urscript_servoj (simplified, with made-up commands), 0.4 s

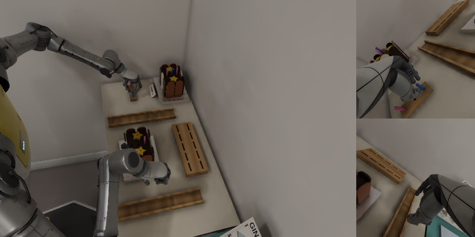R joints 18 37 -45 132 5 -100 69, 509 -197 189, 0 0 -100, 98 -21 0, 38, tips 12 13 134, 16 88 135, 7 47 80, -11 43 71. L joints 31 67 -59 90 67 -27 5, 626 443 71, 0 0 -100, -89 45 0, 21, tips 16 -32 134, 26 -69 135, 7 -69 135, -11 -43 71. Torso joints 928. Base. Camera 314 -623 1105, 34 56 -75, 90 -44 8
right: servoj([0.3129, 0.6444, -0.7833, 2.3077, 0.0787, -1.7484, 1.2047])
right: rq_move(162)
right: set_thumb([0.012, 0.013, 0.134])
right: set_index([0.016, 0.088, 0.135])
right: set_middle([0.007, 0.047, 0.080])
right: set_ring([-0.011, 0.043, 0.071])
left: servoj([0.5356, 1.1713, -1.0212, 1.5749, 1.1624, -0.4654, 0.0928])
left: rq_move(204)
left: set_thumb([0.016, -0.032, 0.134])
left: set_index([0.026, -0.069, 0.135])
left: set_middle([0.007, -0.069, 0.135])
left: set_ring([-0.011, -0.043, 0.071])
set_torso([0.928])
set_base([0.000, 0.000, 0.0000])

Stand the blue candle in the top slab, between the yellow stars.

right: set_thumb([0.013, 0.013, 0.134])
right: set_index([0.016, 0.089, 0.135])
right: set_middle([0.006, 0.047, 0.080])
right: set_ring([-0.011, 0.044, 0.071])
left: servoj([0.5289, 1.1588, -1.0229, 1.5597, 1.1540, -0.4553, 0.0889])
left: rq_move(224)
left: set_thumb([0.016, -0.036, 0.134])
left: set_index([0.026, -0.067, 0.135])
left: set_middle([0.007, -0.066, 0.135])
set_base([0.000, 0.000, -0.0002])
